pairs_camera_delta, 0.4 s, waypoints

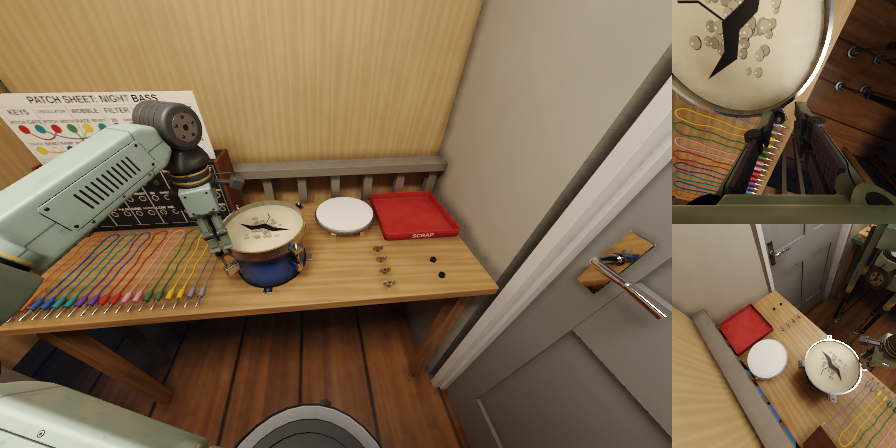R -266 33 512, 0 78 63, 45 56 -70, 26. Head -16 39. Camera 534, 0 -78 -63

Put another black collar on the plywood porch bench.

position x=-18 y=+1 z=+0 rotation rx=+0.0 ry=-0.4 rz=+0.2 | head pan=+0.2 tilt=+0.0
